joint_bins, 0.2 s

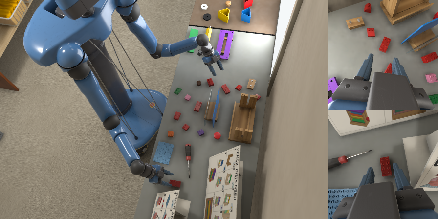R joints 24 26 74 32 -72 -51, 686 -361 68, 62 28 -73, 42 -91 0, 50. L joints 28 9 109 27 -89 -38, 562 355 116, 60 -19 -78, -30 -95 0, 50. Torso joints 616. Base. Camera 1080 -596 1779, -35 30 -89, 81 57 -13

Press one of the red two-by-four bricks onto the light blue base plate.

129 131 121 129 131 126 137 128 128 128 128 128 128 136 128 128 128 128
